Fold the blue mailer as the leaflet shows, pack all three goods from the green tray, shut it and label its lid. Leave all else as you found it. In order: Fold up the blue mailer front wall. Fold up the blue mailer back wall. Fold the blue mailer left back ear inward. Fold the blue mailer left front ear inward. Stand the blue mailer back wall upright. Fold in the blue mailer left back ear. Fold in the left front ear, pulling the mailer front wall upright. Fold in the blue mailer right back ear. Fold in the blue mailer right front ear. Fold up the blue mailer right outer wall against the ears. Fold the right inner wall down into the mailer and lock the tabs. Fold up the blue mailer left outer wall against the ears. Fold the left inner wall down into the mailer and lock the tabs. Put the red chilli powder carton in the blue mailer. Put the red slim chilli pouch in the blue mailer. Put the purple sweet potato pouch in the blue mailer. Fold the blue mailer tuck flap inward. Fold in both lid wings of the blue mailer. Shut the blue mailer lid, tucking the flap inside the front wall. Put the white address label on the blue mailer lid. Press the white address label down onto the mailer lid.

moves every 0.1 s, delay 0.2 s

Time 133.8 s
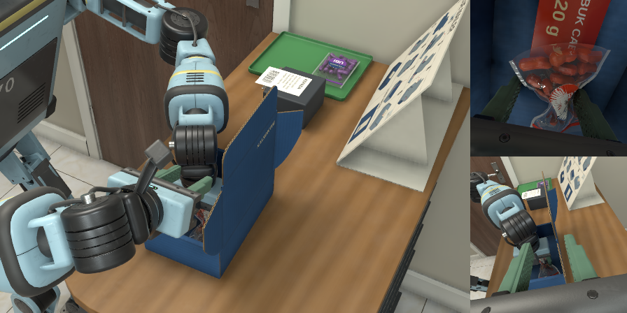C542 R484653407541542581589500455040e393657386 L482727448500600500590500456070e471667524

L501498499
L500492500
L499478501
L499465504
L498456509
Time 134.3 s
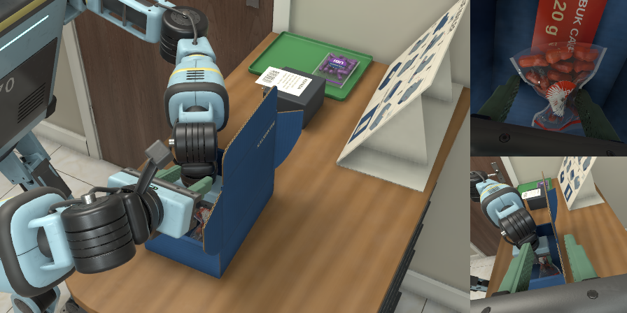C542 R485653407541542581589500455040e393657386 L482720448500600500590500456070e472665525

L500457516
L506469527
L512482538
L517491545
L519495548
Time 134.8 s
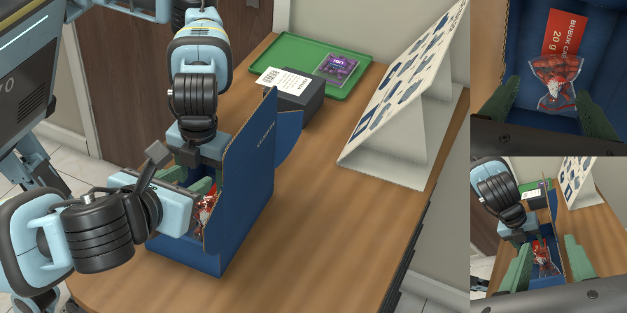C542 R484653407541542581589500455040e393657386 L484704460500600500590500456070e479656537

L519496549
L519496549
L521497548501500500500
L524498547502500500500e503495539
L528499546503500499500
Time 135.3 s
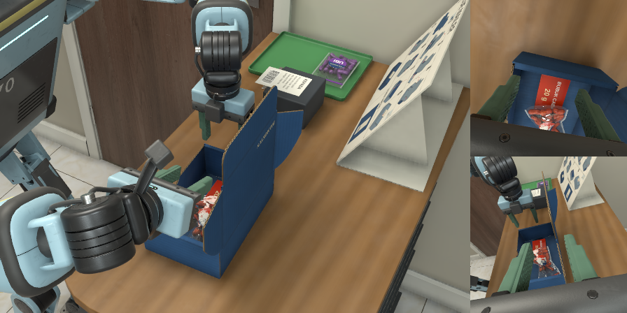C542 R484653407541542581589500455040e393657386 L495701487501600500590499456070e485656563

L531500544504500499500
L532500543504501499500
L533501543504501498500
L533501543504500498500
L532501543504500498500
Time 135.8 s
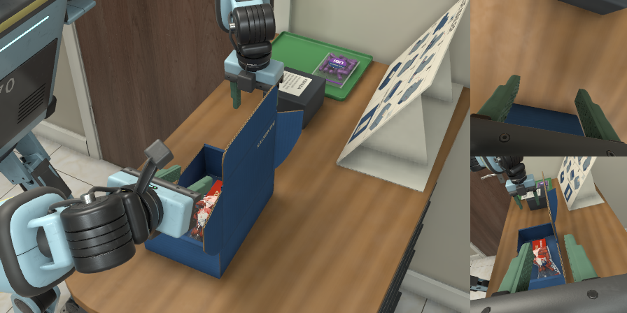C542 R484653407541542581589500455040e393657386 L512701512503600506589500455070e484654581

L533501543504501498500
L532500543505501498500
L532500543505501498500
L532500542504501498500
L533501543504501498500
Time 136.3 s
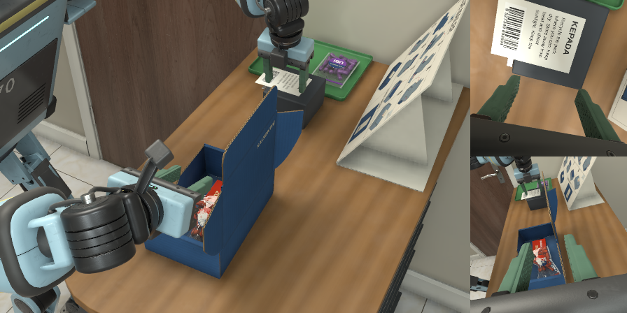C542 R484653407541542581589500455040e393657386 L530702536506599514589501454070e482653591

L533501544504501497500
L532500542504500497500e498495506
L533500543504500498500
L532500542504501498500
L529501538503501498500
